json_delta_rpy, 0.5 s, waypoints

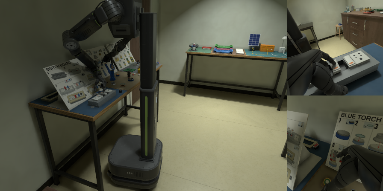R 297 -198 171, 1 59 -80, 100 -5 -3, 61, tips 13 -11 103, 13 89 104, 5 37 62, -8 33 56, -18 33 50. L 223 147 61, 8 48 -87, 98 -18 -1, 39, tips 13 -5 104, 15 -75 105, 6 -37 62, -8 -34 55, -18 -33 49. Base. Camera -351 1301 567, 19 -90 -40, -98 -21 -1

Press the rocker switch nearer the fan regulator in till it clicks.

{"right": {"position": {"x": 0.1, "y": 0.1, "z": -0.2}, "rotation": {"roll": -0.1, "pitch": 0.0, "yaw": 0.0}, "grip": 0.75, "thumb": {"thumb_x": -0.2, "thumb_y": 0.2, "thumb_z": 0.1}, "index": {"index_x": 0.4, "index_y": 0.2, "index_z": 0.4}, "middle": {"middle_x": 0.0, "middle_y": 0.0, "middle_z": -0.1}, "ring": {"ring_x": -0.1, "ring_y": 0.0, "ring_z": -0.4}, "little": {"little_x": 0.2, "little_y": 0.0, "little_z": -0.1}}, "left": {"position": {"x": 2.1, "y": -0.4, "z": -16.8}, "rotation": {"roll": -0.2, "pitch": -0.6, "yaw": -0.1}, "grip": 0.47, "thumb": {"thumb_x": 0.0, "thumb_y": 1.0, "thumb_z": 0.0}, "index": {"index_x": -1.8, "index_y": 2.1, "index_z": 0.9}, "middle": {"middle_x": 0.0, "middle_y": 0.0, "middle_z": -0.6}, "ring": {"ring_x": 0.0, "ring_y": 0.0, "ring_z": 0.1}, "little": {"little_x": 0.0, "little_y": 0.0, "little_z": 0.4}}}
